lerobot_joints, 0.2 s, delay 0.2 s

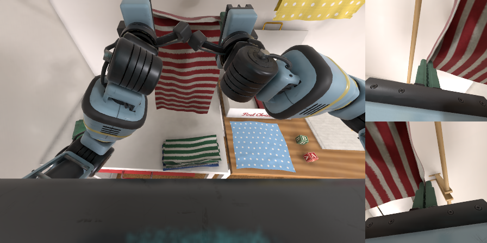R joints 96 33 -74 127 -7 -89 -13, 556 -104 595, 100 3 6, -6 -1 100, 2. L joints 65 5 -39 124 -27 -84 -55, 555 85 611, 100 3 7, 7 1 -100, 2. Torso joints 469. Base. Head 0 55. Camera 144 0 736, 57 0 -82, 0 -100 0
{"right_j1.pos": 95.6, "right_j2.pos": 33.2, "right_j3.pos": -73.8, "right_j4.pos": 126.9, "right_j5.pos": -6.7, "right_j6.pos": -89.4, "right_j7.pos": -13.3, "right_grip.pos": 2, "left_j1.pos": 64.6, "left_j2.pos": 5.1, "left_j3.pos": -39.4, "left_j4.pos": 124.0, "left_j5.pos": -26.7, "left_j6.pos": -83.8, "left_j7.pos": -55.2, "left_grip.pos": 2, "t1.pos": 469.2, "forward.pos": 0.0, "left.pos": 0.0, "turn_left.pos": 0.0, "pan.pos": 0.0, "tilt.pos": 54.9}

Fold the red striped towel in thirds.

{"right_j1.pos": 95.9, "right_j2.pos": 33.8, "right_j3.pos": -70.9, "right_j4.pos": 124.9, "right_j5.pos": 4.9, "right_j6.pos": -88.3, "right_j7.pos": -16.0, "right_grip.pos": 0, "left_j1.pos": 66.1, "left_j2.pos": 1.6, "left_j3.pos": -37.4, "left_j4.pos": 121.1, "left_j5.pos": -22.4, "left_j6.pos": -91.6, "left_j7.pos": -57.9, "left_grip.pos": 1, "t1.pos": 469.2, "forward.pos": 0.1, "left.pos": 0.2, "turn_left.pos": 0.0, "pan.pos": 0.0, "tilt.pos": 54.8}
